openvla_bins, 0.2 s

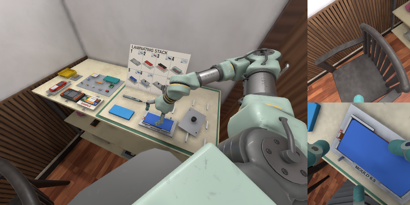R 10 61 606, -36 51 78, 84 54 4, 86, tips 0 -51 147, 45 26 147, -44 26 147. L -589 219 124, -60 -1 80, 57 -70 43, 142, tips 0 82 147, 71 -41 147, -71 -41 147. Base. Head -33 47. Camera 576, 0 -68 -73

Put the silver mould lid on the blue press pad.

128 128 128 128 128 128 155 128 128 128 128 128 128 128 128 128 128 128 128 128 128 128 255 128 128 128 128 128 128 128 128 128 128 128 128 128 128
